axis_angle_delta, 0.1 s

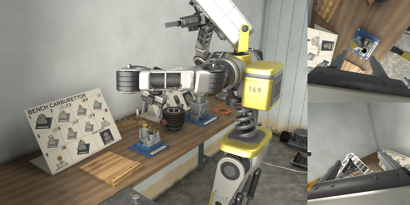R 294 82 1421, 27 96 -7, 95 -27 -15, 110. L 384 161 1007, 27 -5 -96, -95 -16 -26, 70. Base. Camera -371 1106 1482, 58 -75 -33, -79 -61 -2

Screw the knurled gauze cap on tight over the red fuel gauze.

right position: 0.0 0.0 0.0
left position: -0.8 0.1 0.4; rotation: -0.32 -0.05 0.95 26.4
base: 0.0 0.0 0.0
